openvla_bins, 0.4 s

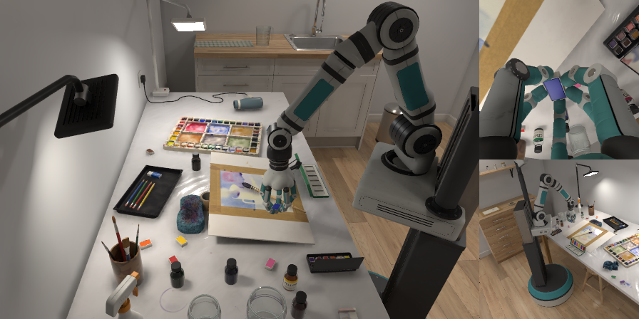R 126 155 1129, 3 89 45, -18 45 -88, 29, tips 0 -26 146, 16 -5 142, 10 14 142, -14 21 146, -22 -8 145. Base. Camera 891, 3 -84 -55

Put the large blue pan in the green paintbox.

155 82 200 117 193 169 24 128 128 128 127 128 128 128 128 128 128 127 128 128 128 128 128 128 128
